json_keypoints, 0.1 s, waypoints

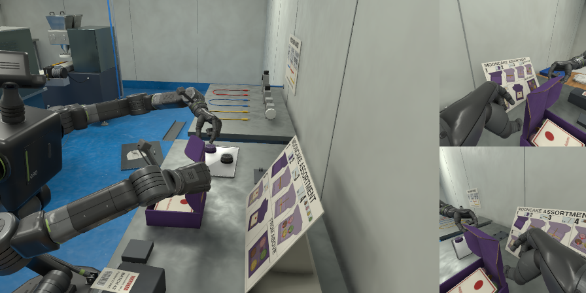R 654 -124 207, -10 73 -68, 88 38 29, 20, tips 15 22 124, 15 71 126, 6 43 74, -10 40 66, -22 39 60. L 651 139 211, -6 -69 -72, -88 38 -29, 20, tips 15 -23 124, 15 -71 125, 6 -44 75, -10 -41 66, -21 -39 59. Base. Camera 783 -867 656, -7 91 -42, 100 9 2
{"right": {"points": [666.0, -211.6, 288.3, 636.9, -131.8, 201.1, 672.1, -116.5, 212.7], "thumb": [14.6, 22.3, 124.0], "index": [15.5, 71.3, 125.6], "middle": [6.2, 43.4, 73.9], "ring": [-9.9, 40.2, 65.9], "little": [-21.7, 39.0, 59.7]}, "left": {"points": [659.1, 222.3, 296.6, 633.9, 146.5, 204.9, 669.0, 131.6, 216.2], "thumb": [15.1, -22.6, 124.0], "index": [14.9, -70.9, 125.0], "middle": [6.3, -43.7, 74.5], "ring": [-10.0, -40.5, 65.8], "little": [-21.2, -39.3, 59.2]}, "base": [0.0, 0.0, 0.000]}

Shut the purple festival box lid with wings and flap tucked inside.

{"right": {"points": [665.6, -212.5, 288.5, 636.7, -132.6, 201.5, 671.5, -117.4, 213.0], "thumb": [14.5, 22.1, 124.0], "index": [14.8, 71.6, 124.8], "middle": [6.1, 43.6, 73.1], "little": [-21.3, 39.0, 59.3]}, "left": {"points": [663.4, 221.5, 290.7, 635.2, 142.7, 202.4, 671.0, 127.4, 213.9], "thumb": [15.1, -22.4, 124.0], "index": [15.3, -70.3, 125.0], "middle": [6.4, -43.5, 73.8], "ring": [-10.0, -40.5, 65.5], "little": [-21.3, -39.3, 59.0]}, "base": [0.2, -0.2, 0.000]}
